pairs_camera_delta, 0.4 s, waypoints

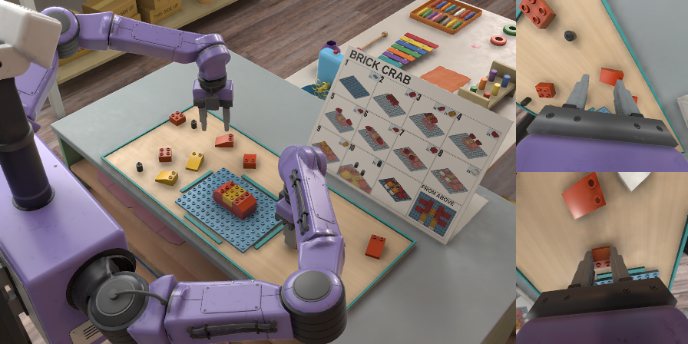R 85 140 1277, 0 73 69, -72 47 -51, 30. L -108 -121 1495, 0 73 68, 100 2 -3, 46. Base. Camera 1004, 0 -73 -68

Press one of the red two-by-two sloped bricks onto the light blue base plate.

R: position x=-8 y=-31 z=-16 rotation rx=+0.0 ry=-4.0 rz=-3.8 grip=-30
